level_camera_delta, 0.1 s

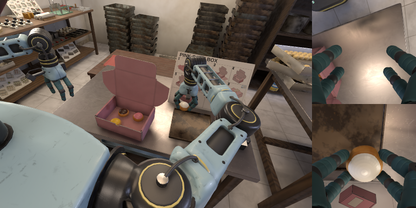R 179 487 561, 0 100 1, -98 0 21, 39, tips 19 -28 131, 19 27 131, -19 27 131, -19 -27 131. L -380 427 531, 0 100 0, -83 0 56, 62, tips 18 39 131, 19 -39 131, -19 -39 131, -19 39 131. Base. Camera 1447, 5 66 75, 100 -8 0

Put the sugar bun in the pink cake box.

R450488455499504499499t500501500i500500500m500499500r500501500 L500500500500500500501t500500499i500499499m500500500r500500500 B500500500
